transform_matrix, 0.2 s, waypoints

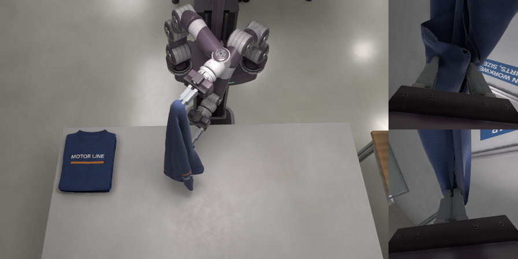R 541 -165 777, 75 -65 -10, 65 76 -3, 5. L 512 -154 433, 81 -57 -17, 58 82 1, 56. Base. Camera 1091 -118 1732, -43 0 -90, 1 100 -1
right matrix: -0.090 0.652 0.753 0.541 0.041 0.757 -0.652 -0.165 -0.995 -0.028 -0.095 0.777; gripper: 0.005
left matrix: -0.134 0.578 0.805 0.512 0.107 0.816 -0.568 -0.154 -0.985 0.010 -0.172 0.433; gripper: 0.056
base: 0.000 0.000 0.000

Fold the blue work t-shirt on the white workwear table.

right matrix: -0.089 0.653 0.752 0.541 0.039 0.756 -0.653 -0.165 -0.995 -0.029 -0.093 0.777; gripper: 0.003
